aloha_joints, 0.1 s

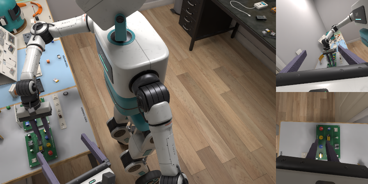R joints 79 21 -93 90 -96 63 -15, 474 27 855, 5 34 -94, 99 -12 1, 30. L joints 1 48 38 110 -47 88 -66, 368 291 1171, 29 -95 -7, -91 -26 -32, 128. Torso joints 371. Base. Camera 294 647 1814, -26 -57 -78, -92 40 2
[0.019, 0.835, 0.666, 1.917, -0.813, 1.538, -1.150, 1.00, 1.378, 0.370, -1.627, 1.574, -1.671, 1.100, -0.259, 0.23, 0.371, 0.000, 0.000, 0.000]

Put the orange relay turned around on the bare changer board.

[0.018, 0.834, 0.667, 1.918, -0.813, 1.538, -1.150, 1.00, 1.394, 0.466, -1.642, 1.670, -1.715, 1.082, -0.085, 0.23, 0.372, 0.000, 0.000, 0.000]
